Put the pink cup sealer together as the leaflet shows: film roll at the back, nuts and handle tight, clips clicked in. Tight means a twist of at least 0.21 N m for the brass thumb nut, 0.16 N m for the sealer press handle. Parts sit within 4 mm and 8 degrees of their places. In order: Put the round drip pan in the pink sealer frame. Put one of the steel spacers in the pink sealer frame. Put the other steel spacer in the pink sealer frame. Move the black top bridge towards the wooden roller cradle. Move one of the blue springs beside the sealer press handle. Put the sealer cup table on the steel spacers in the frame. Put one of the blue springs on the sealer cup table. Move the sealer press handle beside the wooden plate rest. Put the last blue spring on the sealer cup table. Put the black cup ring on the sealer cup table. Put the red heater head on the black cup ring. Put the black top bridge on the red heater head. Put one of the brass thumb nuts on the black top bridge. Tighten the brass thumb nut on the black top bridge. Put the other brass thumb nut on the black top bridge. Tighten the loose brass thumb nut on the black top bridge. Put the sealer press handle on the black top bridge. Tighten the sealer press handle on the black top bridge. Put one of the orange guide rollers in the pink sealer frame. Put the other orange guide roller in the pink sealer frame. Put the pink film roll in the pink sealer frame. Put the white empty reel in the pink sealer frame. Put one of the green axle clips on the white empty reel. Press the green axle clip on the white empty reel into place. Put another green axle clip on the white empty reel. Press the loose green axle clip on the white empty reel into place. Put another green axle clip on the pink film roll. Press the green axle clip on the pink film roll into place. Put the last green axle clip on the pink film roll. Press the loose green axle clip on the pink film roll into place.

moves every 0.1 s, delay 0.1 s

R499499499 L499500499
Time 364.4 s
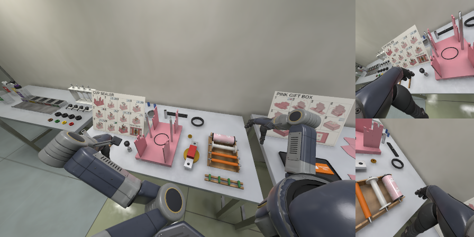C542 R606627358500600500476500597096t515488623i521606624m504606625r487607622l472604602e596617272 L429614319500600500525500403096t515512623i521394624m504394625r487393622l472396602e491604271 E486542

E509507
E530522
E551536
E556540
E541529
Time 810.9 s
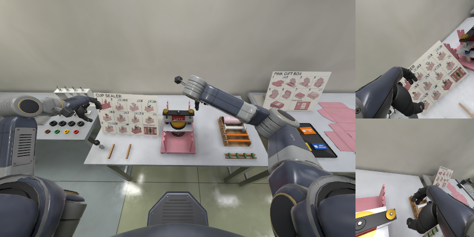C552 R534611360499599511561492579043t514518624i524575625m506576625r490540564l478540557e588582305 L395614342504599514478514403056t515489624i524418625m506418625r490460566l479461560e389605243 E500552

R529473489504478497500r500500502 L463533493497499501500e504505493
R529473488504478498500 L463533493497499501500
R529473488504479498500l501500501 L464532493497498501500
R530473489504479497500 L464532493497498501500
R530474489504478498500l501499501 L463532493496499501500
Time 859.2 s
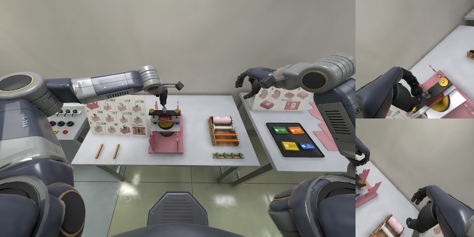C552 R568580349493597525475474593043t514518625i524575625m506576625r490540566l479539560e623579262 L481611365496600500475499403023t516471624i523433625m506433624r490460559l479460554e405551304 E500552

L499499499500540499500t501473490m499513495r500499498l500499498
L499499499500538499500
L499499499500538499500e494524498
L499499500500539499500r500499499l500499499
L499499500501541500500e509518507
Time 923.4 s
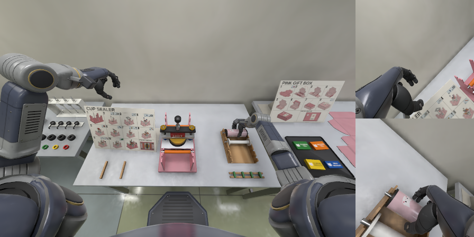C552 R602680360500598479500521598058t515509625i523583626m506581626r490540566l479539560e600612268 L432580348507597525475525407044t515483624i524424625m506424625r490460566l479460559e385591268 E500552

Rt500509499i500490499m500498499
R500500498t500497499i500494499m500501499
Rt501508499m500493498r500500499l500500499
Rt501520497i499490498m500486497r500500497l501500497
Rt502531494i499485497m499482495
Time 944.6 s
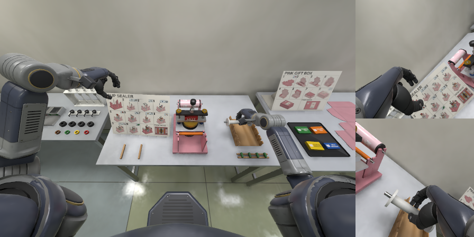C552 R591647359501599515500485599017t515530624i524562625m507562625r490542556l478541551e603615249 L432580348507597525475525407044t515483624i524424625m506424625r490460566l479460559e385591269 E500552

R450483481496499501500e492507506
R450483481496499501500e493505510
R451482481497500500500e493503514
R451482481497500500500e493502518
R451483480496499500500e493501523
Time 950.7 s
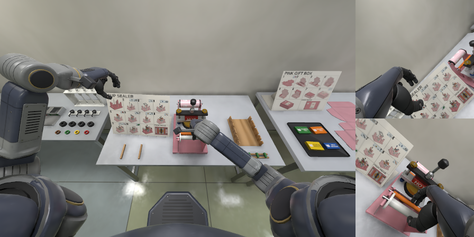C552 R521636332499600500500500600034t515522624i524571625m506571625r490540565l479539559e584619276 L432580348507597525475526407044t515483624i524424625m506424625r490460566l479460559e385591269 E500552

R500473499
R501483499
R501492499
R501498498
hold
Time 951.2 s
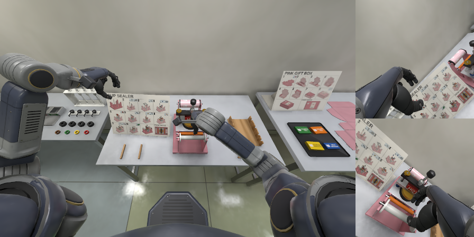C552 R521625332499600500500500600034t515522624i524571625m506571625r490540566l479539560e584615282 L432580348507597525475526407044t515483624i524424625m506424625r490460566l479460559e385591269 E500552

hold
hold
hold
R502501499
hold
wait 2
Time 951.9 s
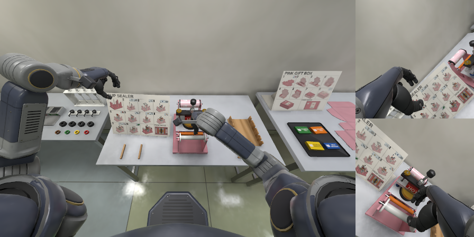C552 R521626332499600500500500600034t515522624i524571625m506571625r490540566l479539560e584616281 L432580348507597525475526407044t515483624i524424625m506424625r490460566l479460559e385591269 E500552

Rt501499500i500502500m500499500
Rt500492502i498510502m499492496
Rt500480502i496522502m499476477
Rt500471500i495525500m499475462
Rt500474497i494523496m502484461
Ri495513496m501495476
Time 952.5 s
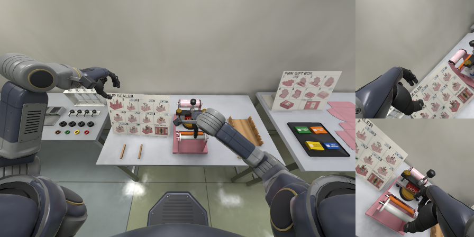C552 R521626332499600500500500600063t515495625i519600626m506545588r490540566l479539560e584616281 L432580348507597525475526407044t515483624i524424625m506424625r490460566l479460559e385591269 E500552

Rt500493498m500498490
Rm500499494
hold
R503500499t500508502i499497501
R515505497t500517502i499488501
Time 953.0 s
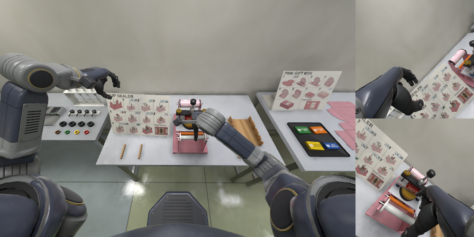C552 R522626332500600500500500600069t515489623i515602625m506543575r490540566l479539560e584616281 L432580348507597525475526407044t515483624i524424625m506424625r490460566l479460559e385591269 E500552

R529511495500501501500t500516501
R540516494t500511500i500490500e519512451
R546518493500500502500t500508499i500492499e518511443
R548519492500500502500t500504500i500496500m500500499e513509441
R549519492i500501500e510504443
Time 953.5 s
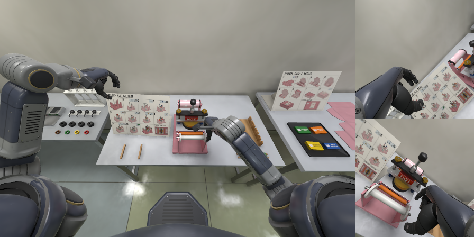C552 R542634329497600500500500600041t515509624i515586625m506543575r490540566l479539560e592622255 L432580348507597525475526407044t515483624i524424625m506424625r490460566l479460559e385591269 E500552

R549519493500501501500t500502500i500498500e509498448
R549519493500501502500t500511499i501488499m500500498r500500498l500500498e509493453
R549519493500501502500t500501500i500497500m500501500r500501500l499500500e510490459
R550519493t500505500i500495500l500501500e511486464
R549519493500501501500t500495500i500504500r500500501l500500501e521476470
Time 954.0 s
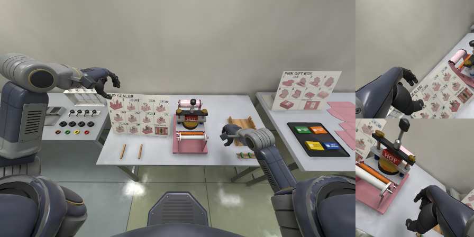C552 R569645326494600500501500600034t515513624i515581626m506544574r490541566l478539559e598618230 L432580348507597525475526407044t515483624i524424625m506424625r490460566l479460559e385591269 E500552

R548519493500501502500t500497500m500500501e532464475
R548520493e535457480
R548520493500500502500e532455486
R546523493e524462492
R542527494501501501500e518470498
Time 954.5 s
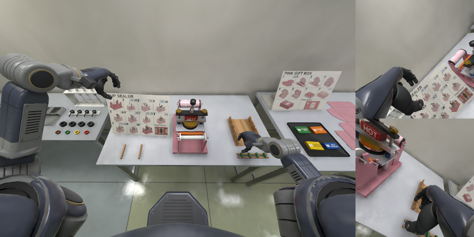C552 R594657323491600499502501600038t515511624i515583625m506544574r490540566l478539560e614596221 L432580348507597525475526407044t515483624i524424625m506424625r490460566l479460559e385591269 E500552

R531533495501501501500e516475506
R520536496e513483513
R511532498e505497512
R504524499
R499513499
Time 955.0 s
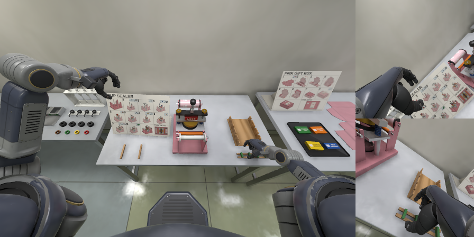C552 R605674322490599500502500600038t515511624i515583625m506544574r490540566l478539560e619590225 L432580348507597525475525407044t515483624i524424625m506424625r490460566l479460559e385591269 E500552

hold
hold
hold
R500499499
hold
R500505499t500508500i500492500
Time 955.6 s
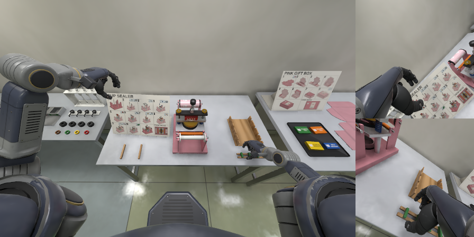C552 R605675321490600500503500600038t515511624i515583625m506544574r490540566l478539560e618591225 L432580348507597525475525407044t515483624i524424625m506424625r490460566l479460559e385591269 E500552

R499517499500500501500t500513500i500488500
R498525499i500488500
R499524499t500510500i500488500
R500517499t500509500i500489500
R500508499t500509500i500495500
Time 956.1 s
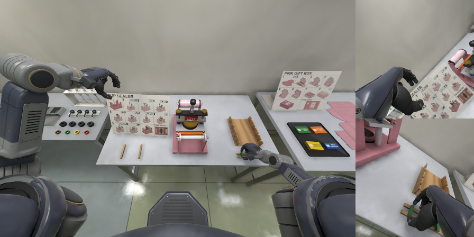C552 R604686322489599500502500600017t515524625i515568626m506544574r490540566l478539560e616596228 L432580348507597525475525407044t515483624i524424625m506424625r490460566l479460559e385591269 E500552

Rt500501499i500497499
Rt501505498i501493498m500500498r500500498l501500498
Rt501509497i502488497m500500497r500500497
Rt501510498m500500497r500500497l501500497
Rt501512498i502488497m500500497r500500497
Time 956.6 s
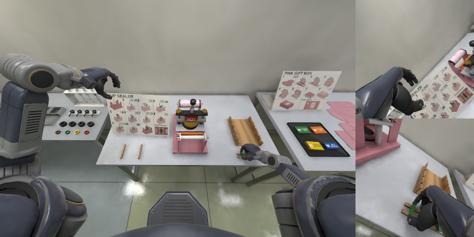C552 R604686322489599500503500600016t515525624i516567626m506544572r490540563l479539557e616596228 L432580348507597525475525407044t515483624i524424625m506424625r490460566l479460559e385591269 E500552

Ri501488497m500500497r500500497l501500497
Rm500500497r500500497
Rm500500497r500500497l500500498
Rt501511497m500500497r500500497l500500498
R500492499
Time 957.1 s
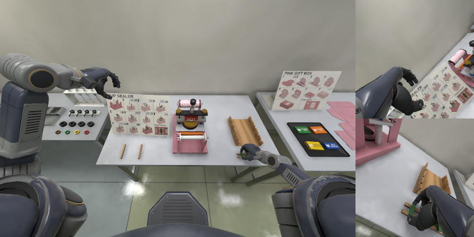C552 R604686322489599500503500600016t515525624i515567625m506544567r490540559l479539554e617596228 L432580348507597525475526407044t515483624i524424625m506424625r490460566l479460559e385591269 E500552

R500475499m500500497r500501498l500501498
R500459499e508480490
R499449499e510474490
R496446499m500501498r499501499l500501499e512468494
R489447500e513464499
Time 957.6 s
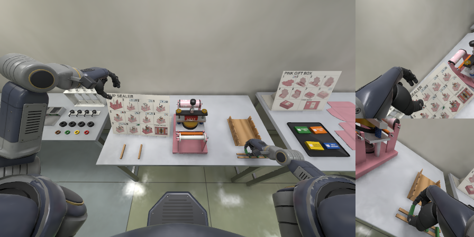C552 R604665322489599500503500600016t515525624i515567626m506544564r490541557l479540552e621585224 L432580348507597525475526407044t515483624i524424625m506424625r490460566l479460559e385591269 E500552

R477454502e509474502
R463465504r500502499l500501499
R453474504500499500500
R449480504
R448484505
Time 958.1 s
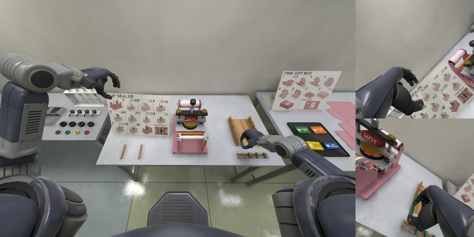C552 R583646323490599500502500600016t515525624i515567625m506545563r490543556l478542550e622583227 L432580348507597525475525407044t515483624i524424625m506424625r490460566l479460559e385591269 E500552

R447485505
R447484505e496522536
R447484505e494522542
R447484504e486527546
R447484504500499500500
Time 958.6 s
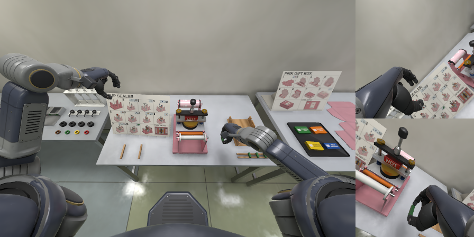C552 R554638326489599500502500600016t515525624i515567625m506545563r490543556l478542550e618597247 L432580348507597525475525407044t515483624i524424625m506424625r490460566l479460559e385591269 E500552

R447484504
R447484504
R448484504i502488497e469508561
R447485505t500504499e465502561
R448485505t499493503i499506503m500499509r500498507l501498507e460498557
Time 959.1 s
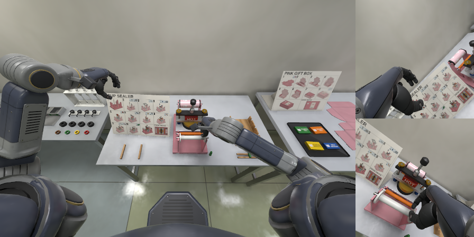C552 R526629329489599500501500600000t516536622i517554622m506545563r490543556l478542550e602604279 L432580348507597525475525407044t515483624i524424625m506424625r490460566l479460559e385591269 E500552

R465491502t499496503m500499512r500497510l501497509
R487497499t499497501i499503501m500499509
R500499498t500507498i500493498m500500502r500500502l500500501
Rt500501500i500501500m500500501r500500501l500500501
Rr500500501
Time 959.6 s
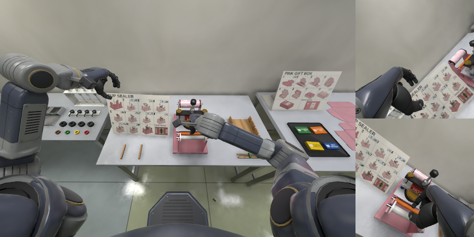C552 R517627330490599500501500600000t515535623i516556624m506543573r490540565l479539558e594603288 L432580348507597525475526407044t515483624i524424625m506424625r490460566l479460559e385591269 E500552

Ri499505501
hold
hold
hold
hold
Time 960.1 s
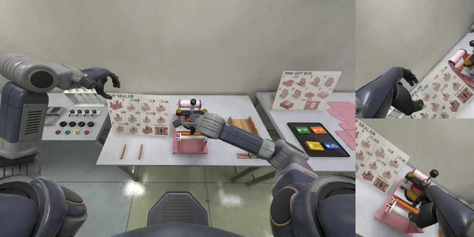C552 R517627330490599500501500600005t515532624i515561625m506544574r490540566l479539560e595603287 L433580348507597525475525407044t515483624i524424625m506424625r490460566l479460559e385591268 E500552

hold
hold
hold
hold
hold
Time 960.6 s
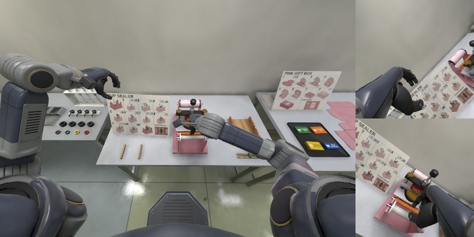C552 R517627330490599500501500600005t515532624i515561625m506544574r490540566l479539560e595603287 L432580348507597525475526407044t515483624i524424625m506424625r490460566l479460559e385591268 E500552

B493497500
B479491500
B465485500
B455481500
B451480500
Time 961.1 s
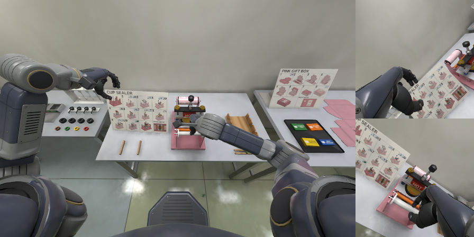C552 R517627328490599500501500600005t515532624i515561625m506544574r490540566l479539560e596603286 L433580347507597524475525407044t515483624i524424625m506424625r490460566l479460559e386591267 E500552

B454481500
B463484500
B476490500
B491496499
B497495495
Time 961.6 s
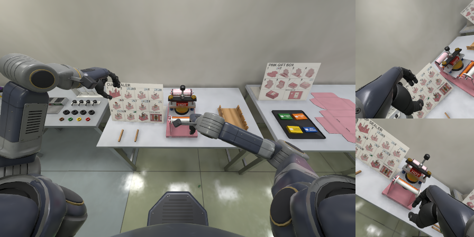C552 R517627331489599500501500600005t515532624i515561625m506544574r490540566l479539560e594603290 L432580349506597525475526407044t515483624i524424625m506424625r490460566l479460559e384591271 E500552

B493487489
B485478482
B479470474
B473463468
B469457463
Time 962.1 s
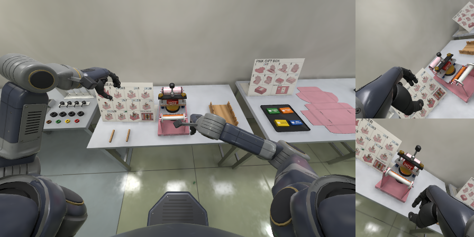C552 R518627329490599500501500600005t515532624i515561625m506544574r490540566l479539560e596603286 L433580347507597525475526407044t515483624i524424625m506424625r490460566l479460559e386591268 E500552

B466452459
B463449455
B461447453
B461446453
B462447454
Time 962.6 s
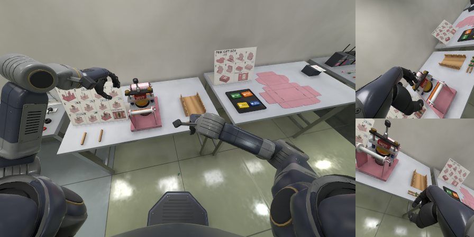C552 R517627330490599500501500600005t515532624i515561625m506544574r490540566l479539560e595603287 L432580348507597524475525407044t515483624i524424625m506424625r490460566l479460559e385591268 E500552

B463449455
B465452458
B469456462
B474462467
B479469473
